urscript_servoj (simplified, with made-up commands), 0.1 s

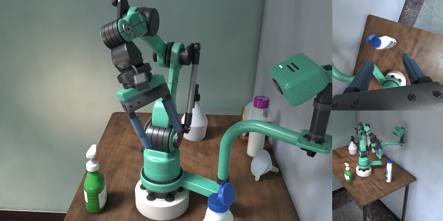R joints -12 -20 56 25 88 135, 186 118 342, -5 43 -90, 83 -49 -27, 50. Camera 615 394 636, -76 -47 -44, -53 85 0
servoj([-0.2085, -0.3449, 0.9797, 0.4425, 1.5283, 2.3530])
rq_move(86)

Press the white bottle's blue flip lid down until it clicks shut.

servoj([-0.3699, -0.4078, 1.0529, 0.4482, 1.4276, 2.3581])
rq_move(220)
